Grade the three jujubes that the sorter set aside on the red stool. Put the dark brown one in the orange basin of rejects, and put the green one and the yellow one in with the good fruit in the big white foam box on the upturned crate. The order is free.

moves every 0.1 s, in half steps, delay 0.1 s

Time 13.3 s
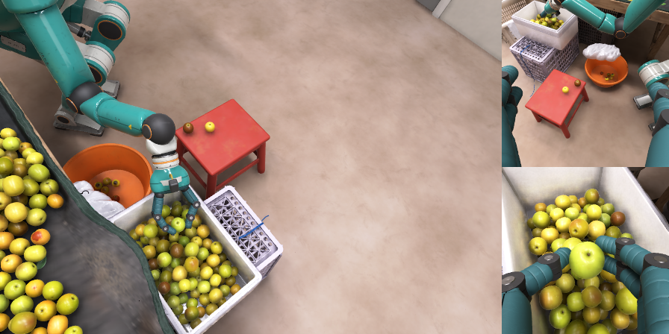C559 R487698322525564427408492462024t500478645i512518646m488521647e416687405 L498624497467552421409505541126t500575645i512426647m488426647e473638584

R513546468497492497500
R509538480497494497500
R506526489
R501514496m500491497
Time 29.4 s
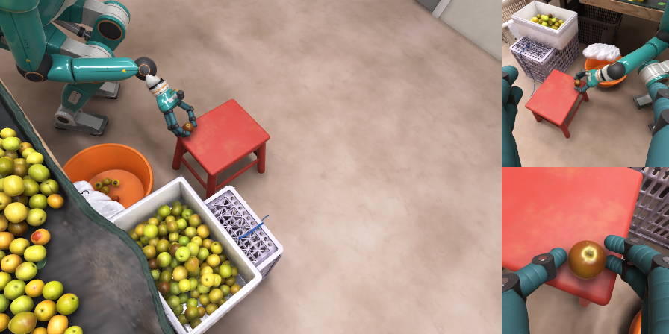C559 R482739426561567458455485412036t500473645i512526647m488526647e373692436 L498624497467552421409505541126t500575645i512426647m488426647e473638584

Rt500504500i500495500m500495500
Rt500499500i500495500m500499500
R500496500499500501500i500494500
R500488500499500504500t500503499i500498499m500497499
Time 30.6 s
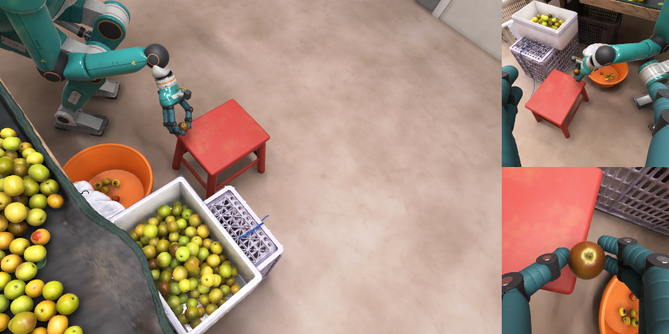C559 R477727414530584455446476419027t500477645i512520646m488522646e388694439 L498624497467552421409505541126t500575645i512426647m488426647e474638584

R482514467508512511500m500493498
Rt500508498
Ri500495499
Rm500492498
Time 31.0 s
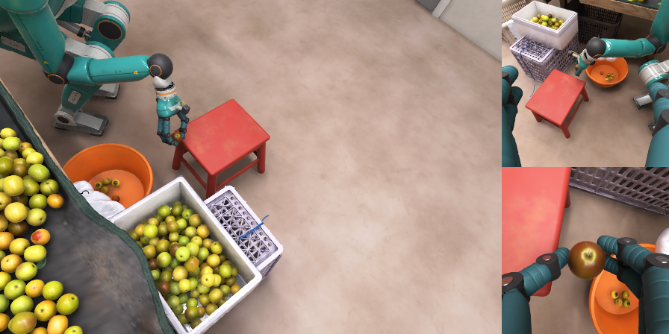C559 R474730408520588457442476422027t500477645i512520646m488522646e389694437 L498624497467552421409505541126t500575645i512426647m488426647e474638584

R499504496500504500500
R489520466506514503500
R477538433514522506500
R462550417518528507500
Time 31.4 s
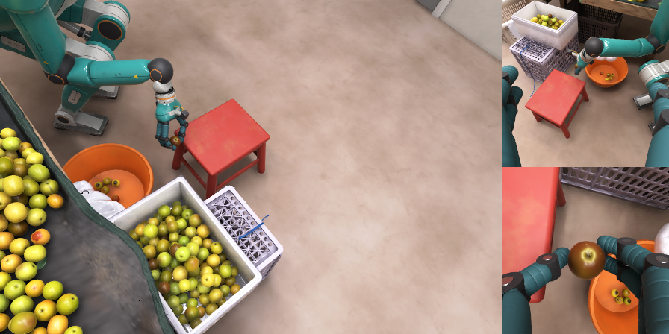C559 R471734401515590460436478427026t500477645i512519646m488522646e390694436 L498624497467552421409505541126t500575645i512426647m488426647e474638584

R450554420520532506500
R437558430518532505500e482500476
R429564441514530503500
R426566455513528502500
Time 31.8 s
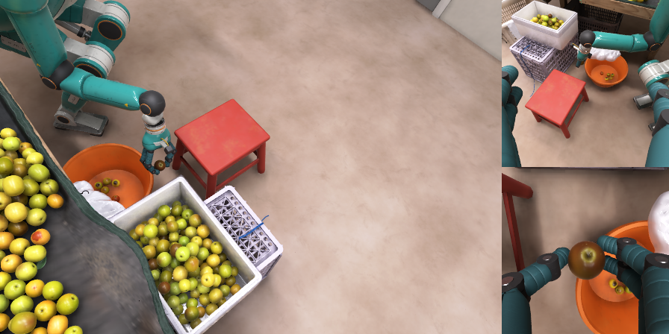C559 R458747386503595470421484441026t500477645i512519646m488522646e387694431 L498624497467552421409505541126t500575645i512426647m488426647e473638584

R426566466511524500500
R434558478508520500500
R446546485506516500500
R470526492
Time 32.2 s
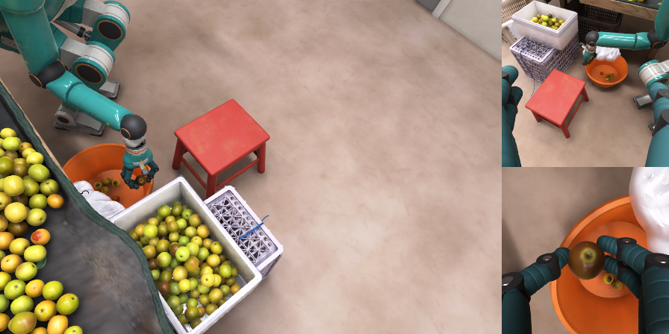C559 R444759381499597477413488453026t500477645i512519646m488522646e381693432 L498624497467552421409505541126t500575645i512426647m488426647e474638584

R490508498500502500500
hold
hold
R489524503496492501500
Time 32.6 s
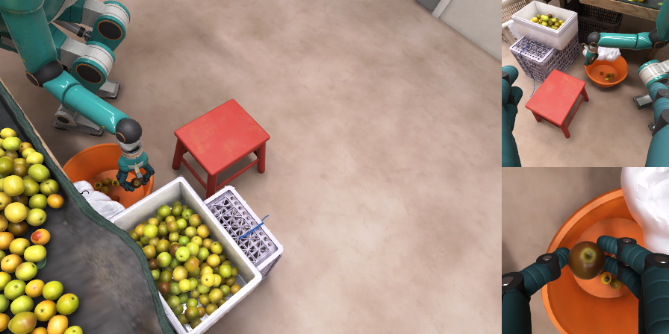C559 R443761380499597477412488454026t500477645i512519646m488522646e380693432 L498624497467552421409505541126t500575645i512426647m488426647e474638584

R476548507489482503500
R467560515483476503500e460492511
R469564519482472501500
R470566518479470501500
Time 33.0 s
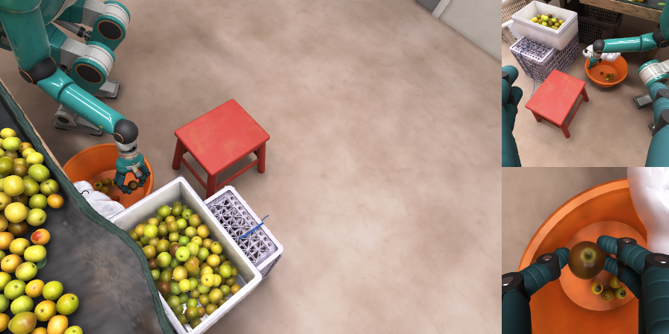C559 R437773383501594467421481442026t500477645i512519646m488522646e374692434 L498624497467552421409505541126t500575645i512426647m488426647e474638584

R474562517479470501500
R477560514480470500500
R479558510482470498500
R482558504483470497500
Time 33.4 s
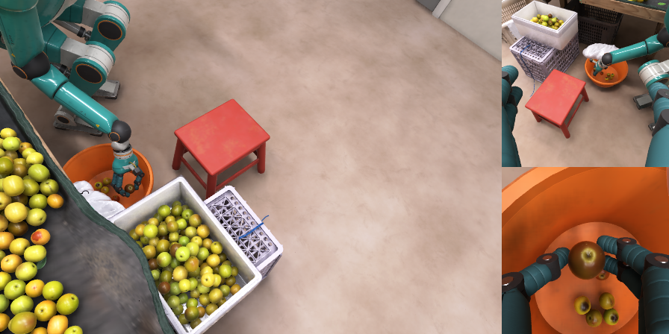C559 R432786385510588454436471429026t500477645i512519646m488522646e370691436 L498624497467552421409505541126t500575645i512426647m488426647e473638584

R486554500485470496500
R489548497486472494500
R492542497489474494500
R494534497492478497500
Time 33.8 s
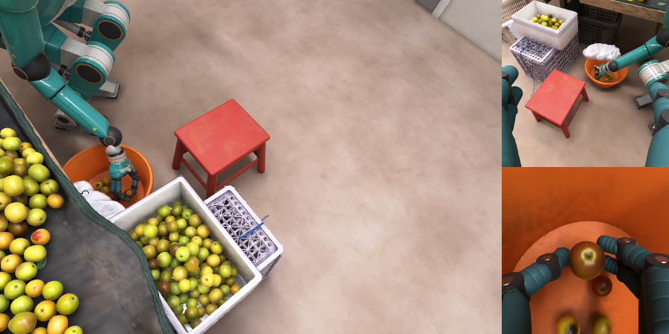C559 R429796385522583449449465421026t500477645i512519646m488522646e371691435 L498624497467552421409505541126t500575645i512426647m488426647e473638584

R497528497494484497500
R499520499497488497500
R500514500499492499500
R500506500499496499500
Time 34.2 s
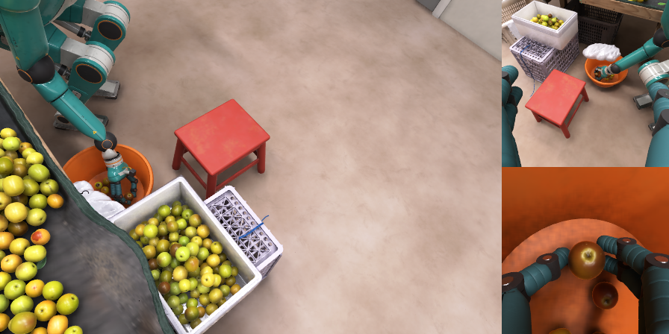C559 R429801385530581449458463417026t500477645i512519646m488522646e375692434 L498624497467552421409505541126t500575645i512426647m488426647e473638584

hold
hold
Rt500506498i500496499m500494499
Rt500502500i500499500m500498500
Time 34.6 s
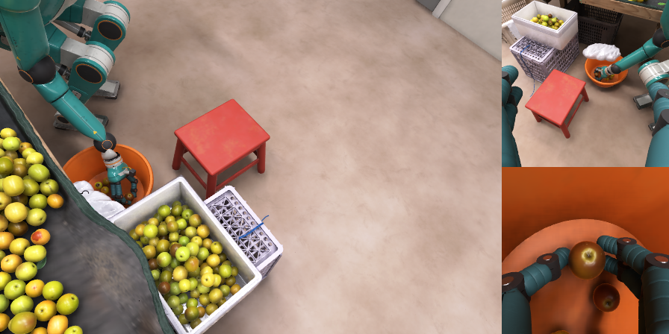C559 R429801385531580449459463417026t500477645i512520646m488522647e375692434 L498624497467552421409505541126t500575645i512426647m488426647e473638584

Rt500499500i500501500m500501500
Rt500498500i500502500m500502500
Rt500496500i500503500m500503500
R500502500t500495500i500504500m500503500
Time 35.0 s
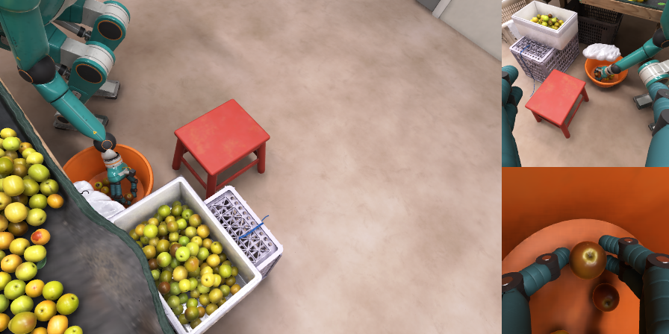C559 R429801385531580449459463417029t500476645i512522647m488524647e375692434 L498624497467552421409505541126t500575645i512426647m488426647e473638584

Rm500503499
Rt500494501
Rt500494501
Rt500493501m500499500
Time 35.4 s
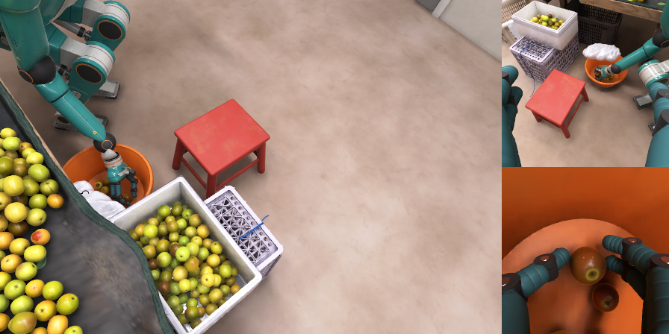C559 R429801385530580449458463417034t500475644i512525647m488527646e375692434 L498624497467552421409505541126t500575645i512426647m488426647e473638584

Rm500499500
Rt500493501
Rt500492501
Rt500492502
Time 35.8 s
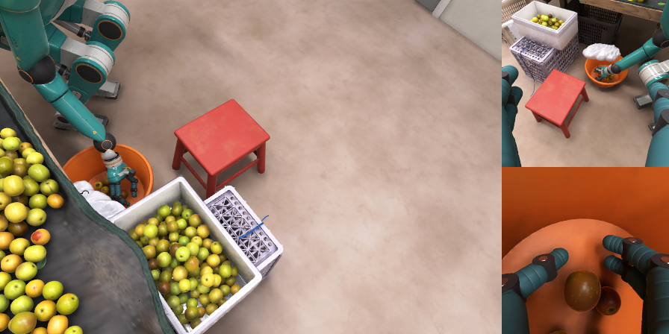C559 R429801384530580449458463417035t500474644i512525647m488527646e375692434 L498624497467552421409505541126t500575645i512426647m488426647e473638584

hold
Rt500492502
Rt500492502
hold
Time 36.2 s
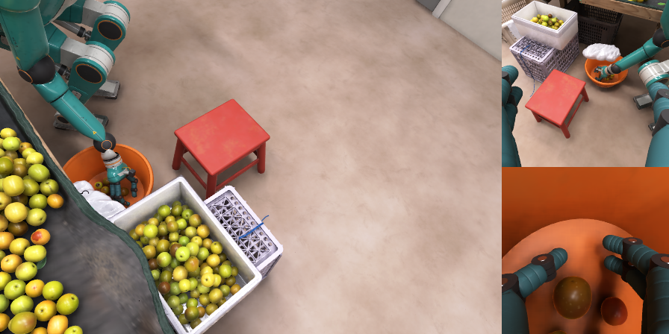C559 R429801384531580449458463417036t500473644i512525647m488527646e375692434 L498624497467552421409505541126t500575645i512426647m488426647e473638584

Rt500491502
hold
hold
Rt500491503
